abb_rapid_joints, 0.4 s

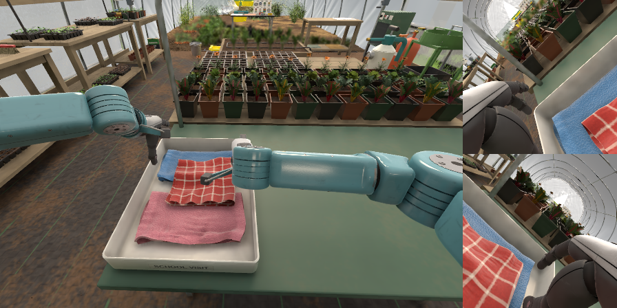R joints 92 18 -89 102 23 -85 87, 614 -23 59, 31 -1 -95, 95 -1 31, 68, tips 15 33 124, 21 95 125, 4 137 114. L joints 114 43 -103 101 55 -65 71, 643 205 101, 10 3 -99, -99 -4 -10, 96, tips 11 -5 126, 26 -139 103, 4 -112 125. Torso joints 186. Base. Head 0 40. Camera 207 0 448, 77 0 -64, 0 -100 0
T_ROB_R: MoveAbsJ [92.0,18.4,-89.5,101.9,23.2,-85.0,87.1], vmax, fine, tool0;
T_ROB_R: g_MoveTo 68.0;
T_ROB_R: Set_thumb [14.7,32.9,124.2];
T_ROB_R: Set_index [21.0,94.6,125.3];
T_ROB_R: Set_middle [4.2,137.4,114.2];
T_ROB_L: MoveAbsJ [114.0,43.0,-103.2,101.1,54.7,-65.0,70.8], vmax, fine, tool0;
T_ROB_L: g_MoveTo 96.0;
T_ROB_L: Set_thumb [11.1,-4.7,125.8];
T_ROB_L: Set_index [25.7,-138.5,102.9];
T_ROB_L: Set_middle [4.1,-111.7,124.6];
Set_torso [186.4];
Set_base [0.0,0.0,0.0];
Set_head [0.0,40.0];

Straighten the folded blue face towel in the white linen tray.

T_ROB_R: MoveAbsJ [90.1,17.8,-90.0,100.8,21.4,-85.0,88.7], vmax, fine, tool0;
T_ROB_R: g_MoveTo 70.3;
T_ROB_R: Set_thumb [14.7,33.1,124.2];
T_ROB_R: Set_index [20.7,94.9,125.7];
T_ROB_R: Set_middle [4.2,142.6,111.2];
T_ROB_L: Set_thumb [10.9,-4.2,125.9];
Set_base [0.0,-0.1,0.0];
